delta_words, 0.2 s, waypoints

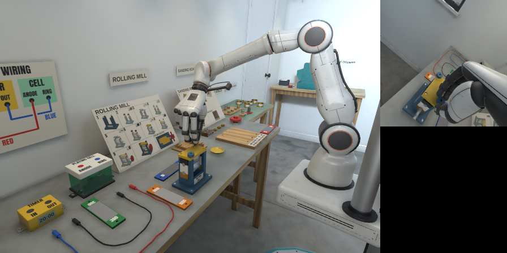R 19 353 852, -1 100 -4, -47 -4 -88, 17, tips 22 44 177, 34 82 178, 9 83 178, -15 61 79, -31 60 72. Base. Camera 527, 0 33 94, 100 0 0

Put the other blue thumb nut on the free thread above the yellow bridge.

R down 4 cw 1 close 15t501511497i499493498m500495497r500500500l501500500 B500500501
